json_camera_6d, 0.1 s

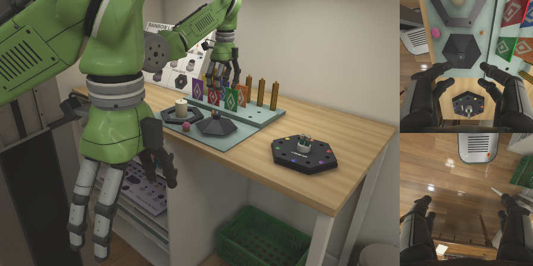R -91 96 410, -1 89 46, 45 -41 79, 126, tips 18 -74 147, 18 74 147, -18 74 147, -18 -74 147. L 77 -156 1038, 0 89 46, 66 -35 66, 48, tips 18 32 146, 18 -32 147, -18 -32 146, -18 32 146. Base. Camera 501, 1 -89 -46
{"right": {"position": [-0.091, 0.096, 0.410], "rotation": [-0.891, -0.220, 0.397, 0.454, -0.408, 0.792], "gripper": 0.126, "thumb": [0.018, -0.074, 0.147], "index": [0.018, 0.074, 0.147], "middle": [-0.018, 0.074, 0.147], "ring": [-0.018, -0.074, 0.147]}, "left": {"position": [0.077, -0.156, 1.038], "rotation": [-0.749, -0.309, 0.586, 0.663, -0.345, 0.664], "gripper": 0.048, "thumb": [0.018, 0.032, 0.146], "index": [0.018, -0.032, 0.147], "middle": [-0.018, -0.032, 0.146], "ring": [-0.018, 0.032, 0.146]}, "base": [0.000, 0.000, 0.000]}

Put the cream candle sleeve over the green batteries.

{"right": {"position": [-0.091, 0.096, 0.410], "rotation": [-0.891, -0.219, 0.398, 0.454, -0.408, 0.792], "gripper": 0.126, "thumb": [0.018, -0.074, 0.147], "index": [0.018, 0.074, 0.147], "middle": [-0.018, 0.074, 0.147], "ring": [-0.018, -0.074, 0.147]}, "left": {"position": [0.027, -0.165, 1.070], "rotation": [-0.748, -0.319, 0.582, 0.663, -0.342, 0.666], "gripper": 0.049, "thumb": [0.018, 0.032, 0.146], "index": [0.018, -0.032, 0.147], "middle": [-0.018, -0.031, 0.146], "ring": [-0.018, 0.032, 0.146]}, "base": [0.000, 0.000, 0.000]}
